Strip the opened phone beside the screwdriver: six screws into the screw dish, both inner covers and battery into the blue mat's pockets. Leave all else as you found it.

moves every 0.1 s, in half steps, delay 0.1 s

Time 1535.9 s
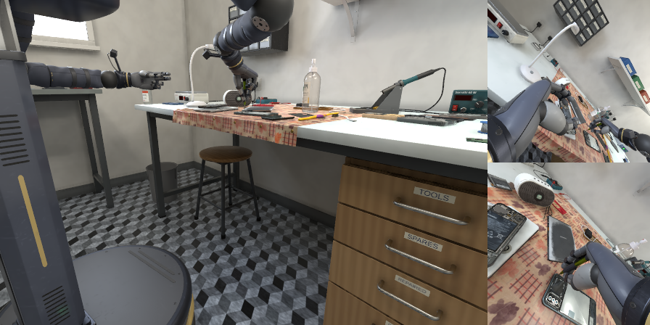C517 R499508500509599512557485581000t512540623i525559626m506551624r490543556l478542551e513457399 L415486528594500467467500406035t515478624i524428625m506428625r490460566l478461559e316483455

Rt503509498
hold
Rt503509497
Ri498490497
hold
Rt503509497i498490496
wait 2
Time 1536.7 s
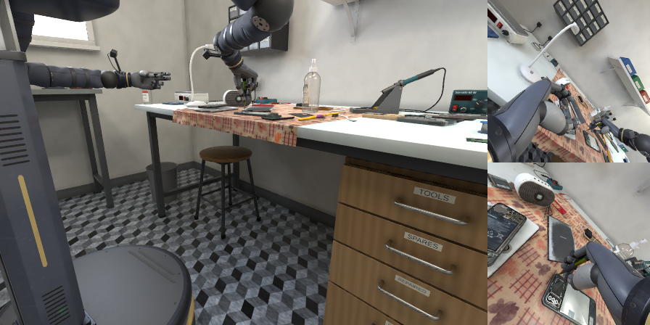C517 R499508500509599511557485581000t512540623i526558626m506551624r490543556l478542551e513457399 L415486528594500467467500406035t515478624i524428625m506428625r490460566l478461559e316483455

R503502499
R504502500
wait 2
R503504499t503510497
R503506499
Ri496491497
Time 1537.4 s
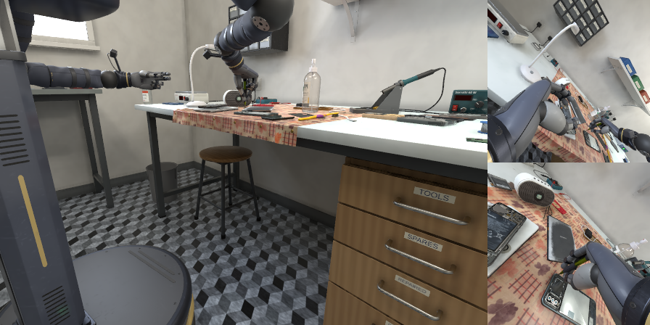C517 R500508500509599512557485581000t512540623i526558625m506551624r490543556l478542551e513457399 L414486528594500467467500406035t515478624i524428625m506428625r490460566l478461559e316483455

hold
hold
hold
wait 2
Ri498489496
hold
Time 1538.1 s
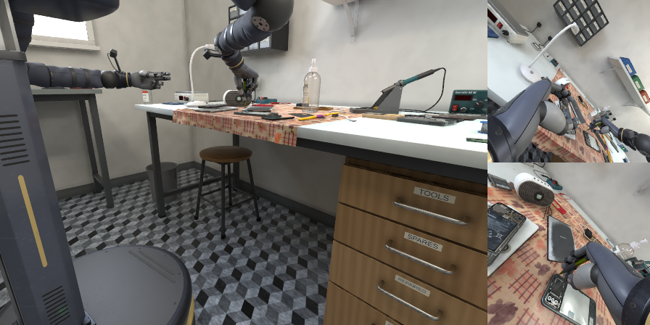C517 R500508500509599512557485581000t512540624i525559626m506551624r490543556l478542551e513457399 L414486528594500467467500406035t515478624i524428625m506428625r490460566l478461559e316483455

hold
Rt503511496
hold
R502502501
R503500499t504511496
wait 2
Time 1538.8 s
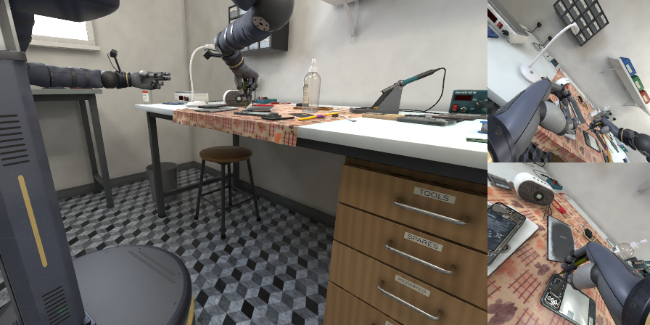C517 R500508499509599511557485581000t512540623i526558625m506552624r490543556l478542551e513457399 L415486528594500467467500406035t515478624i524428625m506428625r490460566l478461559e316483455

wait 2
R500506500
hold
R500506500
R500506500500500500500
R500506500
hold
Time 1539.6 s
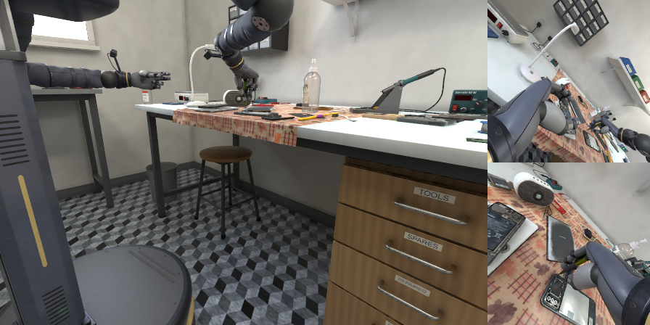C517 R500508500510599512557485581000t512540623i526558625m506551624r490543556l478542551e513457399 L414486528594500467467500406035t515478624i524428625m506428625r490460566l478461559e316483455

hold
hold
Ri496489496
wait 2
Rt504512496i497489496
hold
R500502500
R500500500
hold
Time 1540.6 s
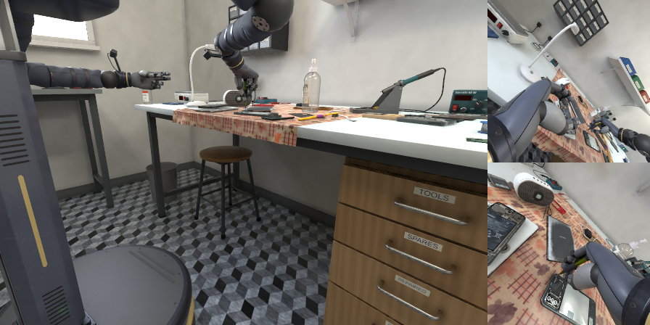C517 R500508500510599512557485581000t512540623i525558626m506551624r490543556l478542551e513457399 L414486528594500467467500406035t515478624i524428625m506428625r490460566l478461559e316483455

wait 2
R500502500
R500506500m499499499
hold
R500506500t505512496
hold
Rm501500500
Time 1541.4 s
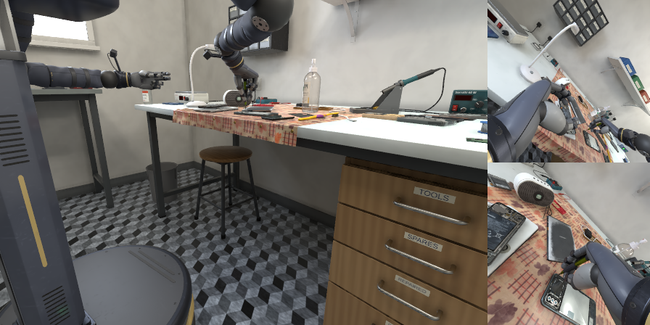C517 R500508500510599512557485581000t512540623i525558626m505551624r490543556l478542551e513457399 L414486528594500467467500406035t515478624i524428625m506428625r490460566l478461559e316483455

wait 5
R500504500
R500500500i497488496
hold
R500500500m500499500
hold
hold
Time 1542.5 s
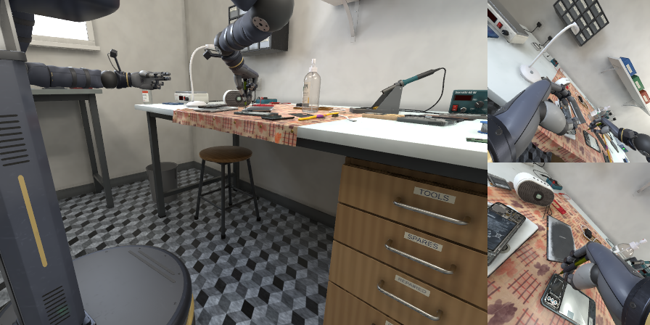C517 R500508500510599511557485581000t512540623i526558626m506552624r490543556l478542551e513457399 L415486528594500467467500406035t515478624i524428625m506428625r490460566l478461559e316483455

R498504499t506513495m500498500
R498508499i496489495
Re502496501
hold
hold
R500506500m500499499
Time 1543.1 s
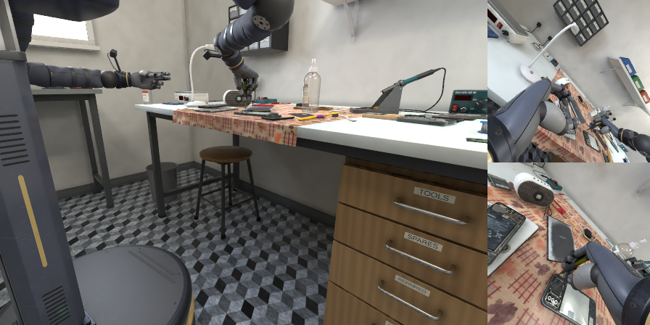C517 R500508500510599512557485581000t512541623i525559625m506551625r490543556l478542551e513457399 L414486528594500467467500406035t515478624i524428625m506428625r490460566l478461559e316483455

hold
hold
hold
Rt506512496i497488495
hold
Ri497487496m500498499
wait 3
R500504500i496488495
R500500500
hold
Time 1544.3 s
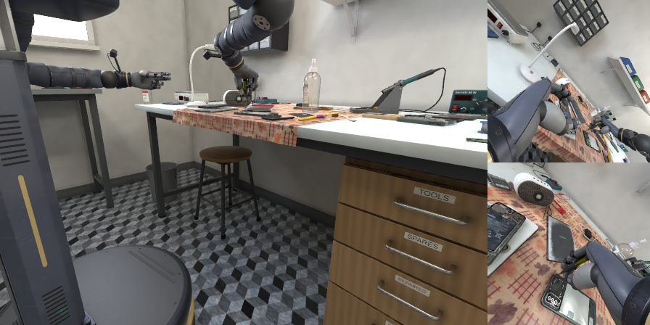C517 R500508500510599512557485581000t513540623i526558626m506551624r490543556l478542551e513457399 L415486528594500467467500406035t515478624i524428625m506428625r490460566l478461559e316483455

R498500499t505513496
R498500499i496489495
hold
R500504500
R500508500
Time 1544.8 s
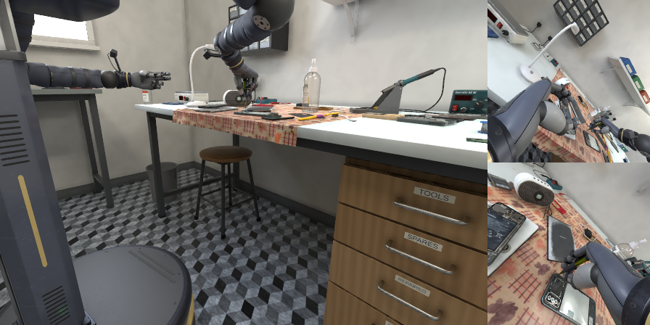C517 R500508499510599512557485581000t513541624i526558625m506552624r490543556l478542551e513457399 L415486528594500467467500406035t515478624i524428625m506428625r490460566l478461559e316483455

hold
hold
Rt505512495
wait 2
Ri496488496
hold
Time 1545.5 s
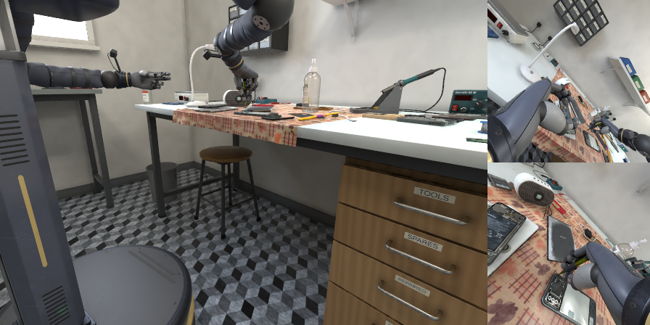C517 R500508500510599512557485581000t513540623i526558625m506551624r490543556l478542551e513457399 L414486528594500467467500406035t515478624i524428625m506428625r490460566l478461559e316483455

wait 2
R500504500
R500500500
hold
R502500501t505513496
Ri497487495m499498499
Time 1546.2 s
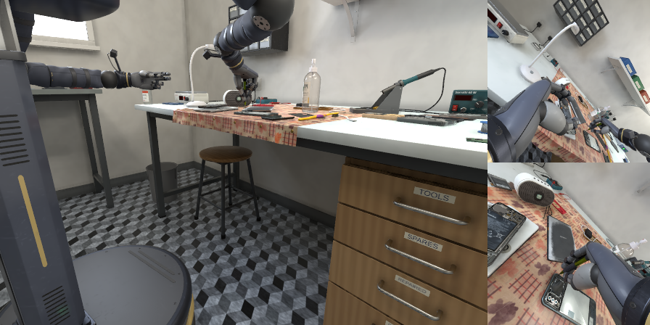C517 R500508500509599512557485581000t513540623i525558626m506551624r490543556l478542551e513457399 L415486528594500467467500406035t515478624i524428625m506428625r490460566l478461559e316483455

hold
R500504500
R501508498m500499499
Rt505513495m501500500
hold
hold
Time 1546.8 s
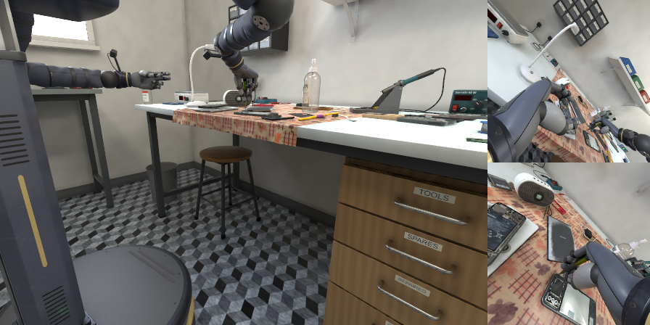C517 R500508500510599512557485581000t512541623i526558626m506552624r490543556l478542551e513457399 L414486528594500467467500406035t515478624i524428625m506428625r490460566l478461559e316483455

Ri495488495
hold
hold
R500504500
R501500498
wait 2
Ri497486494
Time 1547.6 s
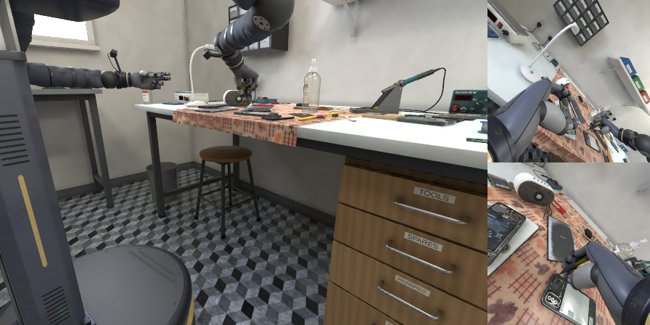C517 R500508499509599512557485581000t512541623i524559626m506552624r490543556l478542551e513457399 L415486528594500467467500406035t515478624i524428625m506428625r490460566l478461559e316483455

hold
R500504500m500499499
R500506500i497486494
R500506500
Ri497486495
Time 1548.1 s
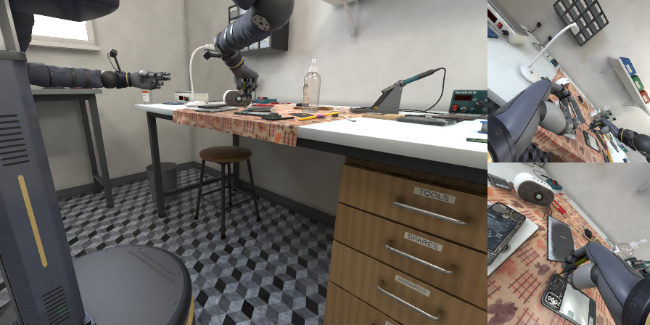C517 R500508499510599512557485581000t512541623i525558625m506552624r490543556l478542551e513457399 L414486528594500467467500406035t515478624i524428625m506428625r490460566l478461559e316483455

hold
hold
Rm500498500
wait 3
Rt505512495
hold
hold
R500502500
R500500500t505513496m500499499
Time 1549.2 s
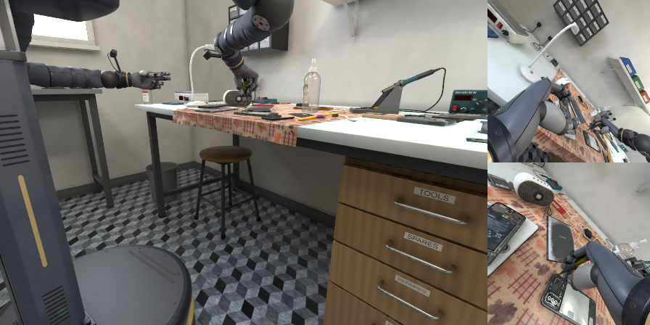C517 R500508500510599512557485581000t512540623i526557625m506551624r490543556l478542551e513457399 L415486528594500467467500406035t515478624i524428625m506428625r490460566l478461559e316483455

R500500500
R498500499
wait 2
R500504500
R500506500
R500506500
Ri496488495
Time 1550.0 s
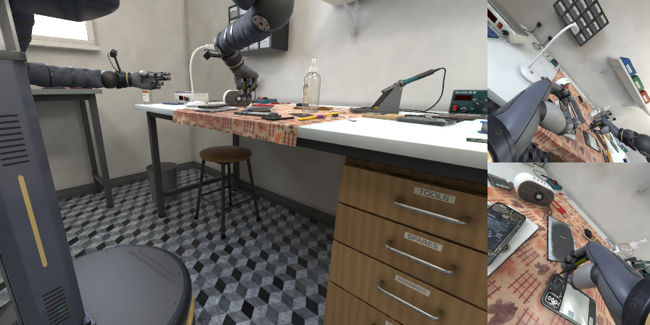C517 R500508499510599512557485581000t512540623i526558625m506551624r490543556l478542551e513457399 L415486528594500467467500406035t515478624i524428625m506428625r490460566l478461559e316483455

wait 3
Ri496488495
hold
hold
R500502500
R500500500
hold
R500500500
hold
hold
R500504500t505513495
R500506500
R500506500
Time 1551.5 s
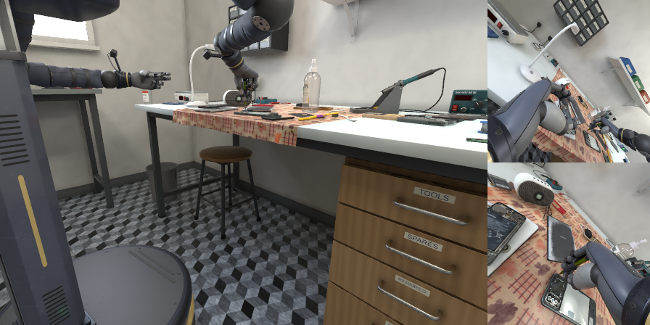C517 R500508500510599512557485581000t512540623i526558625m506551624r490543556l478542551e513457399 L415486528594500467467500406035t515478624i524428625m506428625r490460566l478461559e316483455

hold
Rm500498499
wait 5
R501514498i496488496
R500522496
R500522496t506514495
hold
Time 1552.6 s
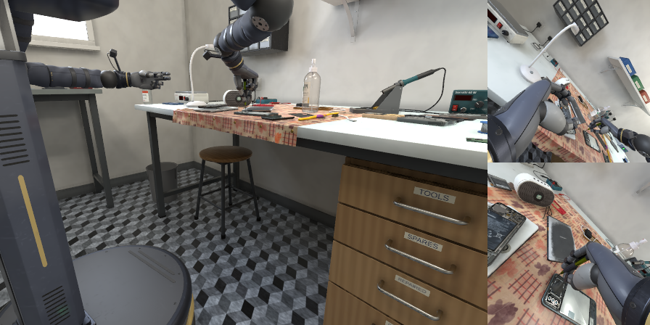C517 R500508500510599513557484581000t512540623i525558626m506551624r490543556l478542551e513457399 L414486527594500467467500406035t515478624i524428625m506428625r490460566l478461559e316483455

hold
R502522497i497487495
hold
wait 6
Rt504504499i497494498m500501501r500497510l501497509
Rt504508498i497493498m500498500r500497508l501498507
